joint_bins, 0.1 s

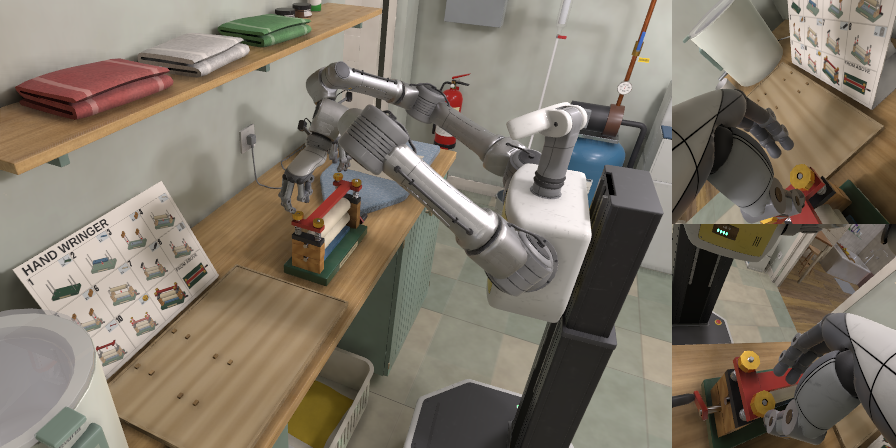R joints 94 52 -60 78 137 -101 -73, 614 -148 1100, 0 1 -100, -67 74 1, 38, tips 14 24 134, 26 77 135, 7 78 135, -11 44 71. L joints 126 39 -105 98 107 -100 147, 634 100 1093, 0 1 -100, -26 -96 -1, 44, tips 14 -20 134, 26 -81 135, 7 -81 135, -11 -43 71. Torso joints 625. Base. Camera 164 1111 1747, 28 -79 -54, -93 -35 3

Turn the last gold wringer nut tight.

129 124 128 124 128 120 118 94 128 128 128 128 128 128 128 128 128 128 128 128 128 128 128 128 128 128 128 109 128 128 128 128 128 128 128 128 128 128 128 128 128 128 128 128
